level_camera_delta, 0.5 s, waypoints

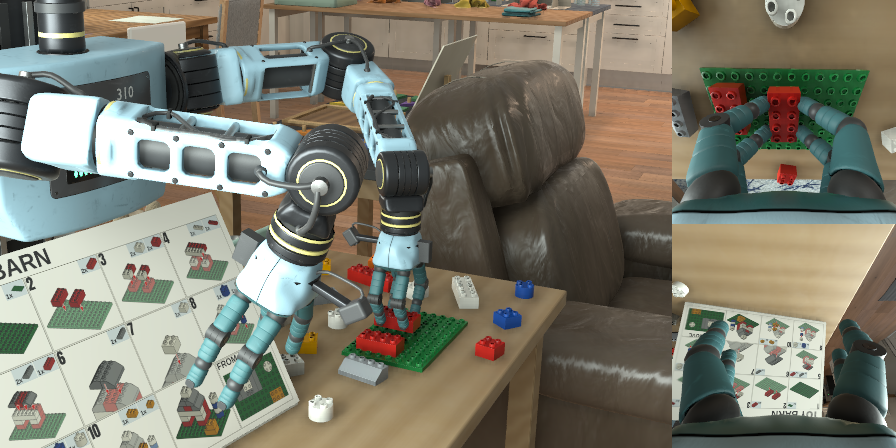R -82 425 899, -35 92 17, -43 0 -90, 112, tips 19 -66 131, 19 66 131, -19 66 131, -19 -66 131. L 100 586 1400, 0 100 0, 44 0 90, 24, tips 19 20 130, 19 -21 130, -19 -20 130, -19 20 130. Base. Camera 626, 0 30 95, 100 -1 0

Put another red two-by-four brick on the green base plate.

R500500500m500500500r500500500 L501507500499502499485t500471485i500543472m500543472r500457472 B500500500
